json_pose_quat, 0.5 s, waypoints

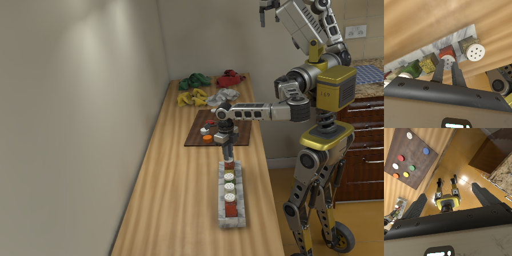R 390 -106 518, 0 0 -100, 0 -100 0, 110. L 82 573 129, 0 1 -100, 16 -99 -1, 19. Base. Camera -936 1505 974, 72 -54 -45, -64 -75 -13
{"right": {"position": [0.390, -0.106, 0.518], "rotation": [0.002, -1.000, 0.001, -0.001], "gripper": 0.110}, "left": {"position": [0.082, 0.573, 0.129], "rotation": [0.004, -0.997, -0.078, 0.000], "gripper": 0.019}, "base": [0.000, 0.000, 0.000]}

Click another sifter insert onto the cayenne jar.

{"right": {"position": [0.390, -0.104, 0.518], "rotation": [0.001, -1.000, 0.001, 0.000]}, "left": {"position": [0.082, 0.573, 0.130], "rotation": [0.001, -0.997, -0.077, 0.001]}}
